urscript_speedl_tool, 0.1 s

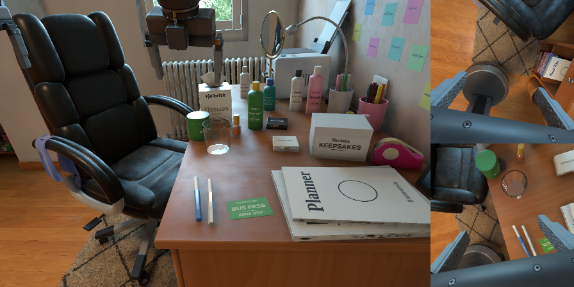R -61 101 507, -4 92 38, 99 10 -14, 110. L -524 72 615, 0 100 1, 100 0 -7, 110. Camera 1108, -3 46 89, 100 6 0

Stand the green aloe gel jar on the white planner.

speedl(in_tool([0.038, 0.001, 0.114, 0.12, 0.50, 0.02]), a=5) # right
rq_move(0) # right
speedl(in_tool([0.000, 0.000, 0.000, 0.00, 0.00, 0.00]), a=5) # left
rq_move(0) # left
